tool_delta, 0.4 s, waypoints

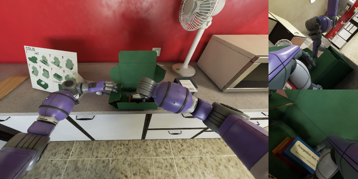R 62 462 374, 14 99 0, -1 0 100, 52, tips 16 11 125, 21 79 126, 4 79 125, -13 79 122. L -139 420 379, 65 71 27, -75 66 6, 50, tips 15 -15 124, 21 -79 125, 4 -80 125, -12 -80 122. Base. Head 0 46. Camera 1386, 0 72 69, 100 0 0

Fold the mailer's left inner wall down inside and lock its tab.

R496500503500500500485t500518498i500489499m500494499r500498500 L499488515490497505501t500500500i500500500m500500500r500500500 B500500500
